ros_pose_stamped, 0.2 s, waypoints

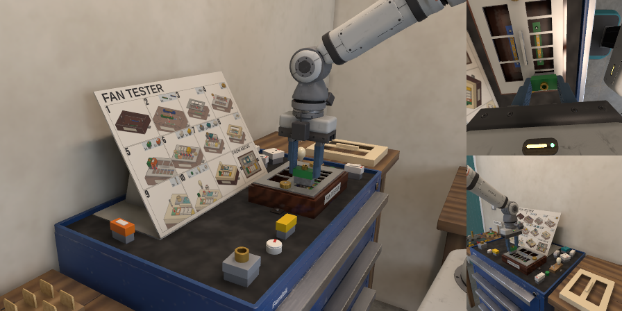R 451 64 86, 0 -1 -100, -100 -9 0, 44. Camera 48 828 389, 59 -75 -30, -78 -62 1
pose: {position: {x: 0.4512, y: 0.0643, z: 0.0856}, orientation: {x: 0.739, y: -0.674, z: 0.002, w: 0.001}}
gripper: {position: 0.0438}

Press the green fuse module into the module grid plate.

pose: {position: {x: 0.4502, y: 0.0644, z: 0.0751}, orientation: {x: 0.739, y: -0.674, z: 0.003, w: 0.001}}
gripper: {position: 0.0349}
